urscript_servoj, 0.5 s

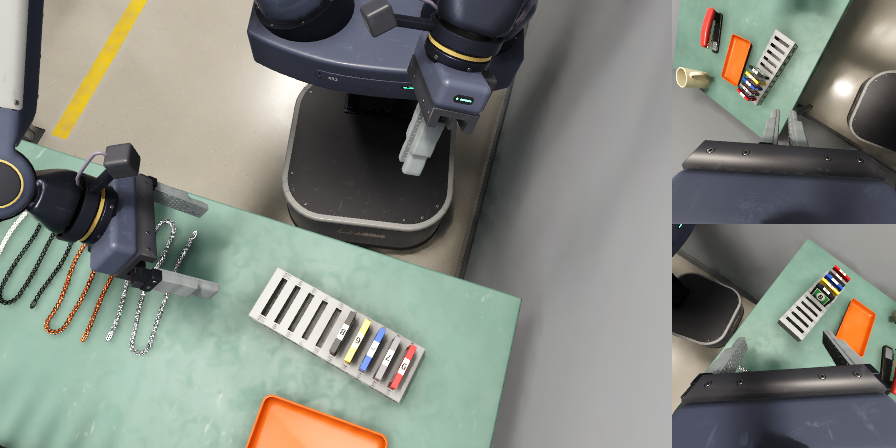R joints 11 37 1 76 20 74 45, 536 -189 937, -4 66 -75, 88 38 28, 110. L joints 82 -31 99 116 23 35 101, 424 46 1006, 48 -19 -86, -88 -18 -45, 12. Torso joints 448. Camera 686 -2 1501, -33 -5 -94, -13 99 -1
servoj([0.1946, 0.6463, 0.0219, 1.3314, 0.3529, 1.2857, 0.7785]) # right
rq_move(0) # right
servoj([1.4372, -0.5471, 1.7204, 2.0326, 0.4028, 0.6121, 1.7589]) # left
rq_move(227) # left
set_torso([0.448])

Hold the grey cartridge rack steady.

servoj([0.2797, 0.6611, 0.0380, 1.4487, 0.5543, 1.1566, 0.8519]) # right
servoj([1.6968, -0.7545, 1.8965, 1.8825, 0.6529, 0.6385, 1.9874]) # left
